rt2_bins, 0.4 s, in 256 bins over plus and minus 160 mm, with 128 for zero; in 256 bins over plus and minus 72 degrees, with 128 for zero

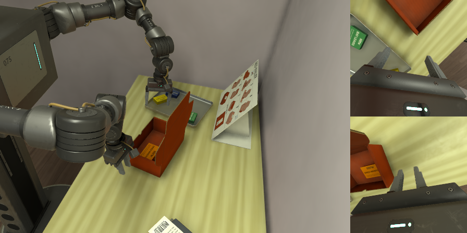R 465 -79 133, 16 4 -99, -31 -95 -9, 28. L 513 339 130, -5 -8 -100, -96 -25 7, 93. Base. Camera 661 -691 917, -4 77 -64, 99 12 8

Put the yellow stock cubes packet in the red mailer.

0 128 128 128 128 128 128 190 126 204 118 132 127 146 39 128 128 128
